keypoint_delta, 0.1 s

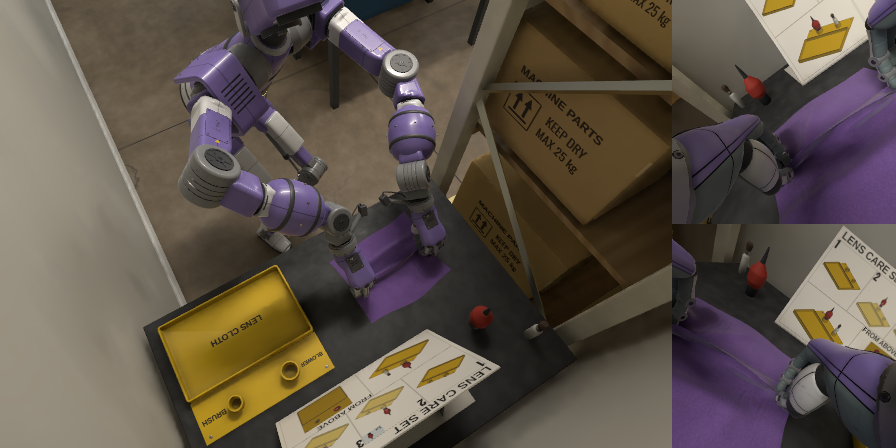R 55 1083 375, 1 100 0, 52 0 -85, 0, tips 16 43 122, 20 57 124, 4 56 124, -12 53 122. L 220 1095 478, 0 100 0, -52 0 85, 0, tips 17 -42 122, 21 -57 125, 4 -57 124, -12 -54 122. Base. Camera 1110, -1 90 45, 100 1 0

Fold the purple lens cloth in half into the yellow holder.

Rt500505498i500493498m500498499r500501500 L500500500t500495498i499505498m500502499r500500500 B500500500
